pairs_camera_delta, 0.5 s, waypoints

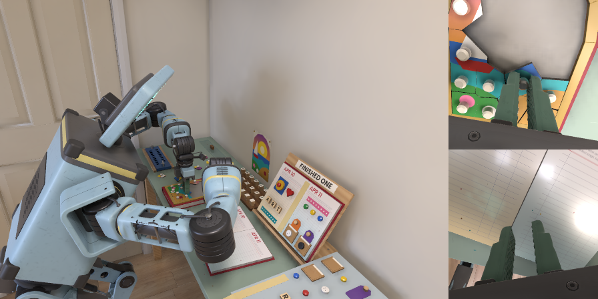R -12 247 1092, -1 90 43, 83 24 -50, 21. L -161 171 1343, -1 91 42, 39 39 -83, 11. Base. Camera 769, 1 -91 -42

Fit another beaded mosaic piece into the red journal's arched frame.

R: position x=+0 y=+0 z=+0 | L: position x=+0 y=-2 z=-1 rotation rx=+0.0 ry=+0.5 rz=+0.2 grip=+15 | base forward=+0 left=+0 turn_left=+0.0
